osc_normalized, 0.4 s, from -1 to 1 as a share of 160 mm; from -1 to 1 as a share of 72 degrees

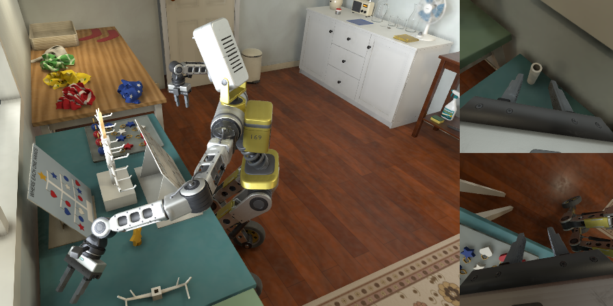R 351 -345 170, -9 -5 -99, -97 25 7, 45. L 424 758 114, 36 69 -63, 90 -44 3, 52. Base. Camera -92 1265 1026, 9 -81 -58, -99 -13 2

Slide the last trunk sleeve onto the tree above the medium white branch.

[0.000, 0.000, 0.000, 0.000, 0.000, 0.000, 0.17, -0.004, 0.018, -0.013, 0.015, 0.010, -0.018, 0.05, 0.000, 0.000, 0.000]
